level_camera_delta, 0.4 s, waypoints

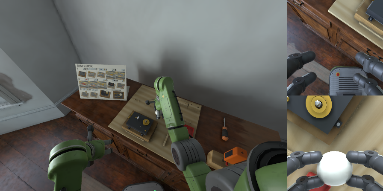R 102 611 410, 0 100 0, -13 0 99, 29, tips 19 -23 130, 18 22 130, -18 22 130, -18 -23 130. L -202 544 178, -5 91 42, 99 0 12, 58, tips 18 37 147, 18 -37 147, -18 -37 147, -18 37 147. Base. Camera 1694, 0 73 68, 100 0 0

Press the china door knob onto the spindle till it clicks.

R424497469499500501485t499518488i500471481m500471481r500529481 L500500500500500500499i500500500m500500500r500501501 B500500500
